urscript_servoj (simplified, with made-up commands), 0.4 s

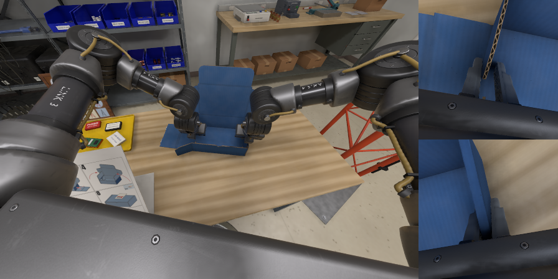R joints 100 9 -118 107 -63 -23 4, 549 -83 32, 43 2 -90, 4 -100 -1, 10. L joints 99 17 -122 113 -62 -30 5, 544 151 19, 46 1 -89, 2 -100 0, 19. Torso joints 671. Base. Head 10 54. Camera 122 12 558, 59 10 -80, 17 -98 0
right: servoj([1.7413, 0.1597, -2.0615, 1.8685, -1.1041, -0.4097, 0.0693])
right: rq_move(233)
left: servoj([1.7356, 0.3018, -2.1338, 1.9797, -1.0734, -0.5252, 0.0791])
left: rq_move(211)
set_torso([0.671])
set_base([0.000, 0.000, 0.0000])
set_head([0.1748, 0.9340])

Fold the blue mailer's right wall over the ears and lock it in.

right: servoj([1.7276, 0.1481, -2.0759, 1.8661, -1.1023, -0.4545, 0.0768])
right: rq_move(234)
left: servoj([1.7383, 0.3048, -2.1324, 1.9769, -1.0714, -0.5216, 0.0720])
left: rq_move(218)
set_base([0.000, 0.000, -0.0005])
